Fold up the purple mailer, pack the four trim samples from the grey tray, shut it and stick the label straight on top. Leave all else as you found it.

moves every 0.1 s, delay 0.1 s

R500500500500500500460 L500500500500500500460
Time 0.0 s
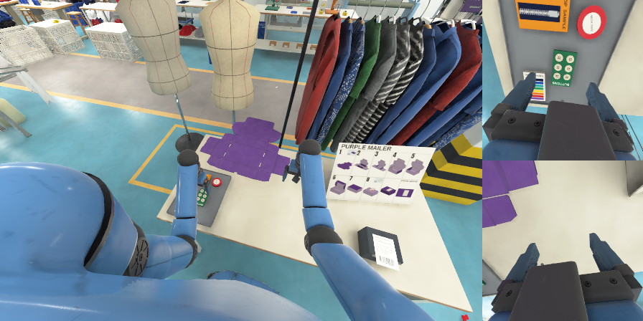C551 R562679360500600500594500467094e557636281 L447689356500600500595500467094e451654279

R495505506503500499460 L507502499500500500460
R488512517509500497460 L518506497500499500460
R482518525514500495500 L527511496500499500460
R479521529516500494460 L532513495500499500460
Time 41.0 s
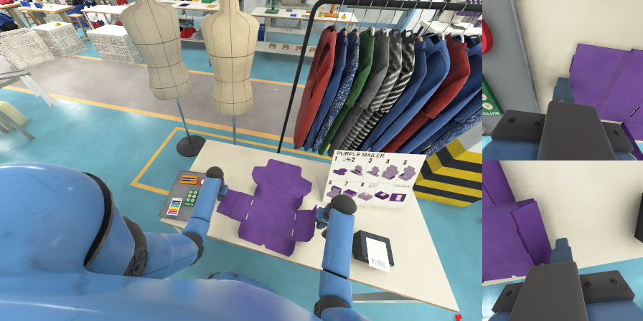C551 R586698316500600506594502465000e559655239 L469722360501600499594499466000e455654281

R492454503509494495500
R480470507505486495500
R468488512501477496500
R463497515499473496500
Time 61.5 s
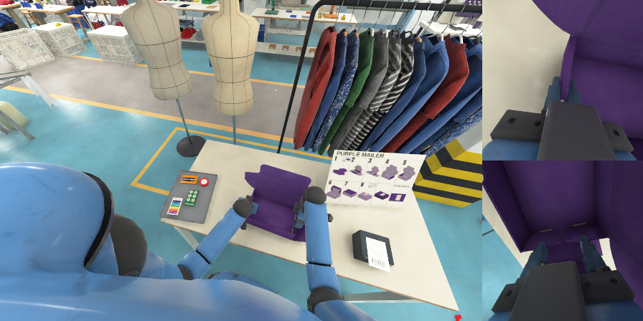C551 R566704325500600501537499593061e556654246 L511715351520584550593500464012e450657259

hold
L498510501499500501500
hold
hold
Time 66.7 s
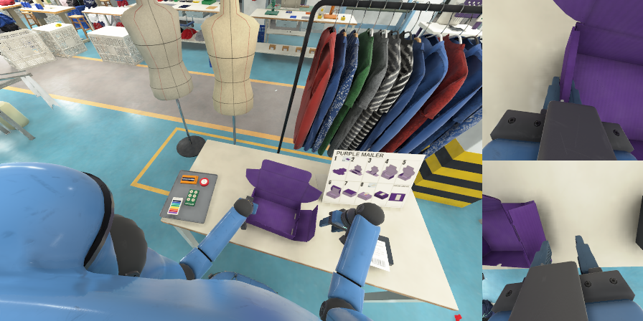C551 R593698315480597515591524466046e563655241 L511718351518586547593500464014e452657262

hold
hold
R500503504500500501516 L498522503503500499490
R496507505500499507500 L498520503
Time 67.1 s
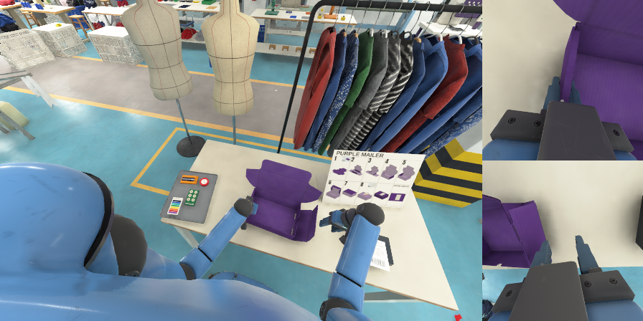C551 R593698315480597515591525466046e563655241 L511718351518586547593500464014e452657262

R490511507501499515526 L498518503
R484513510502500520500 L498516503
R478514512504500522528 L498514503
R471513513505500520500
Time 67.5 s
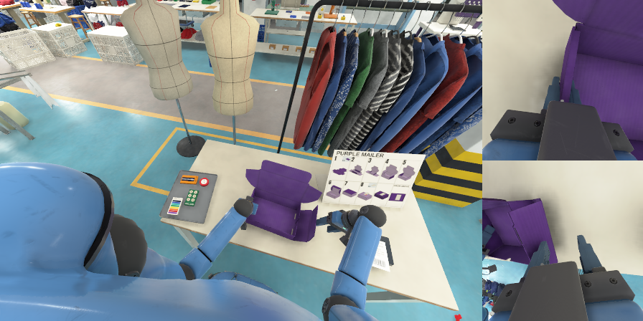C551 R587702317457589518583546468067e566654242 L510718350518586547593500464013e451657260

R465511515506500517496
R462509516504500511500
R463507516502500505486
R467505515499500498500
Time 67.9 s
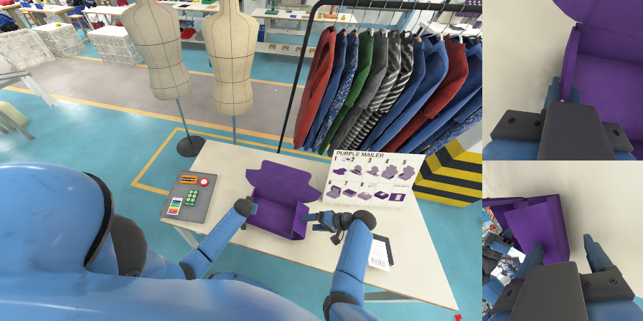C551 R572706323439576524570565472066e564654242 L510718350518586547593500464013e452657261

R473503512497500491500
R485501507496500484500
R495501503496500479492
R500502503499501477500
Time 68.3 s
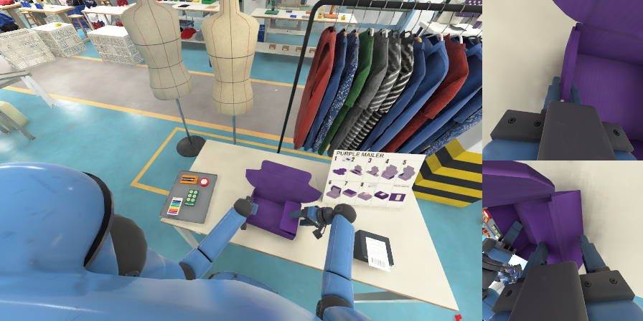C551 R563706326453586521580551469054e559655240 L510718350518586547593500464013e452657261

R500505505502502477490
R502507506505503477500
R504509506506503478485
R506511506508504479500
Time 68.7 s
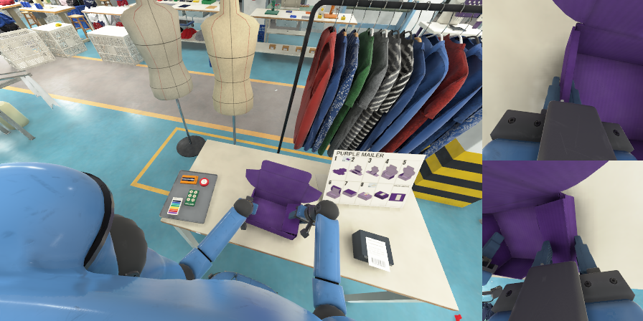C551 R563708327486595526592522468037e555656234 L511718351518586547593500464013e452657261

R507513506510505480491
R508515504513504483500
R509518503514503486500
R508521501510501492500
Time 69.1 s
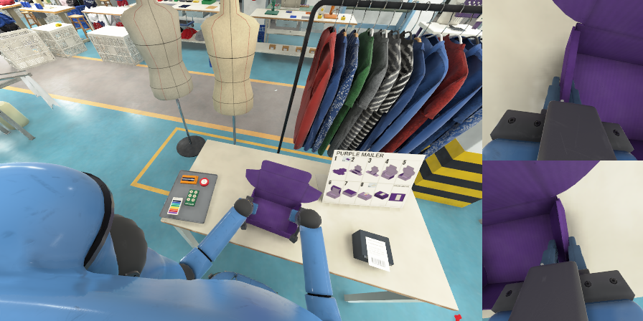C551 R566711329514589543593503464022e554657224 L511718351518586547593500464013e452657261

R506520501505500496500
R504514500
R503508500500501499478
hold
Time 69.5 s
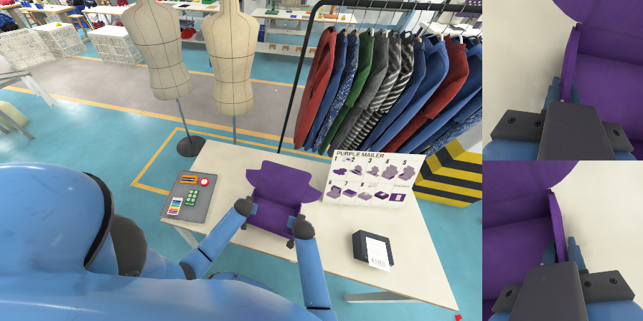C551 R567716329519585550593500463021e553657221 L511718350518586547593500464013e452657261

R502506500499500500500
hold
hold
hold
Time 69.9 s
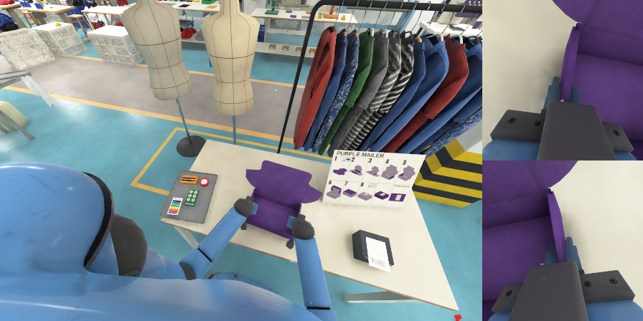C551 R567717329519585549593500463013e553657221 L511718350518586547593500464013e452657261

hold
hold
hold
hold
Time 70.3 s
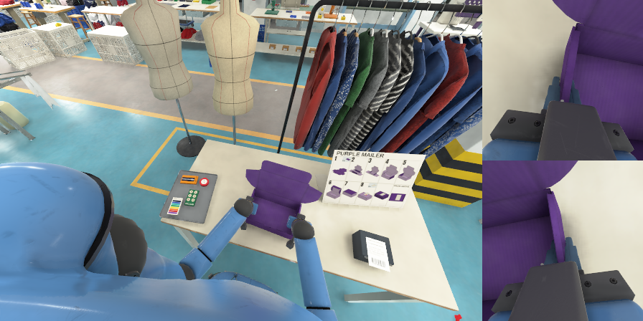C551 R567717329520585549593500463012e553657221 L511718350518586547593500464013e452657261

hold
R502508501500500500507
R502511501
R502514501
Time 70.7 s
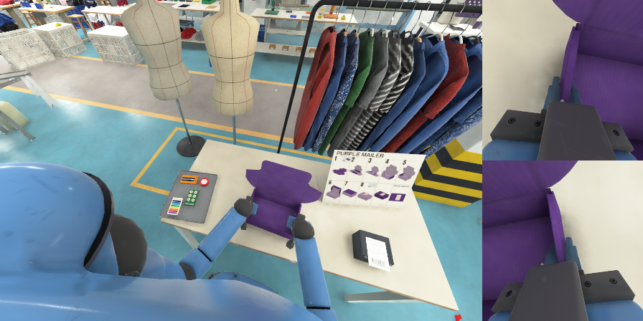C551 R567717329520585549593500463012e554657222 L511718351518586547593500464013e452657261

R502518501
R502522501
R502524500
R503524500500500500507
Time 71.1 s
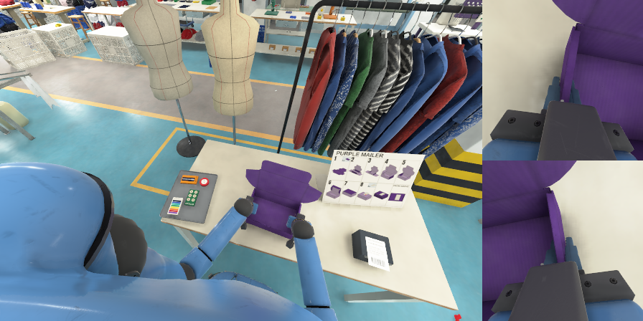C551 R567718330519585549593500463014e554657223 L511719351518586547593500464013e453657262

hold
R503521501
hold
hold
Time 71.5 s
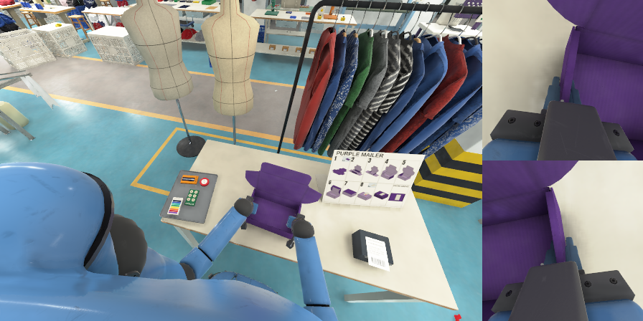C551 R567718329519586547593500463014e554657224 L511718351518586547593500464013e453657262

hold
hold
R503517502503500499516 L499511503503500499517
R503514502 L499509503
R503511502 L499506503
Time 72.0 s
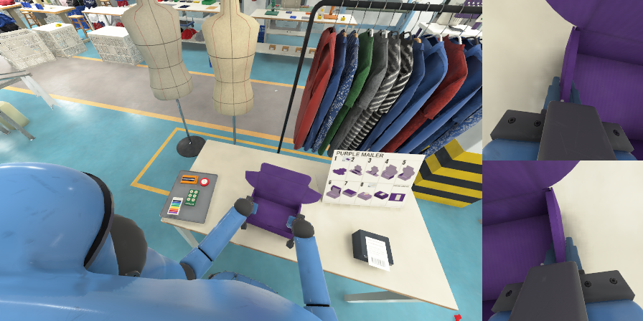C551 R567718329519586547593500463014e554657223 L511718351518586547593500464013e452657261

R503507502 L500504503
R503504502 L500502503
R502499502502500499500 L500499503
R502485501499500501500 L500491502501501500500
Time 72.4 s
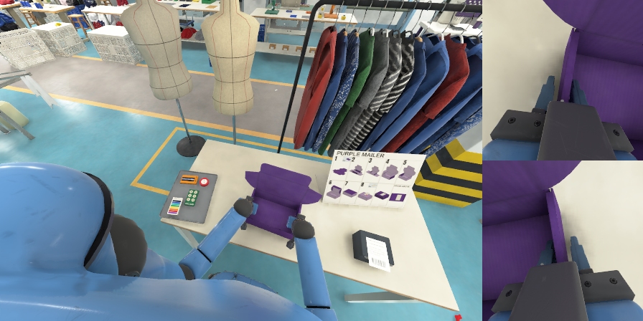C551 R567717328519586548593500463030e553657221 L511717350518586548593500464030e451657259

R501469499496500502500 L500481501498501501500
R499458497492500503500 L499472499495500502500
R499455495488500504514 L499468497493499502500
R501458493487496505500 L499468496492500503500
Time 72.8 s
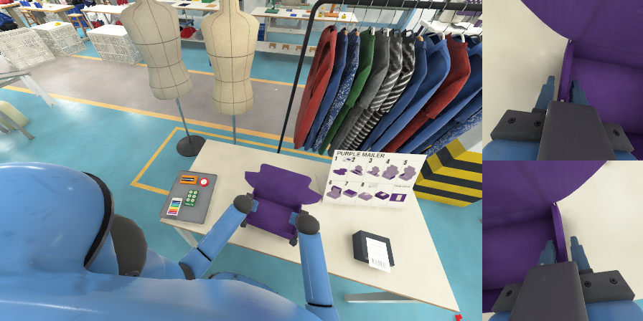C551 R566703326516590540593500463030e553657225 L510708349517588544593500464030e452657260

R505464491487491504500 L497468497490500504494
R511475491491485501500 L493471498489499504500
R516486492495480500500 L487476499488498504500
R518491492497478499500 L478487502489497504500
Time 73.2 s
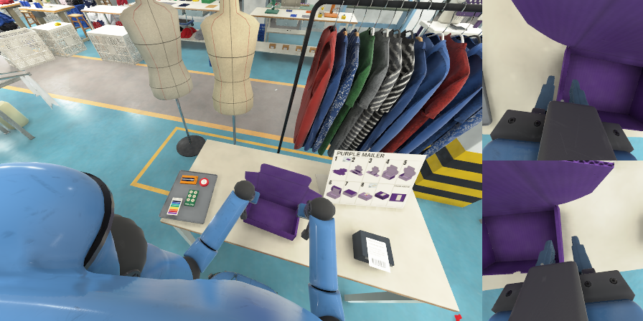C551 R570689322507596528598499480044e554656231 L508694348512595530594500465030e457656267

R518490492498478499500 L470498506492496503500
R517490491498478499500 L466504508493496502500
R517491491497478499500 L465505509494495502500
R517491493498478498500 L466505510494495502500
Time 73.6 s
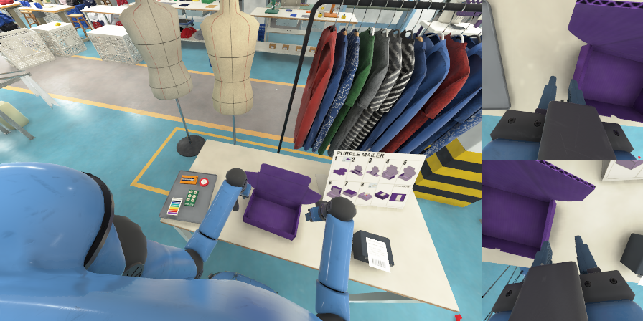C551 R578685319499597525599497514044e556656233 L495693351507598519595499470024e457656271

R517491495498478498500 L467505509494495502500
R516492499499478499500 L467505509494495502500
R515493504500478500500 L467505509494495502500
R515493511502478500500 L467506509494495502500
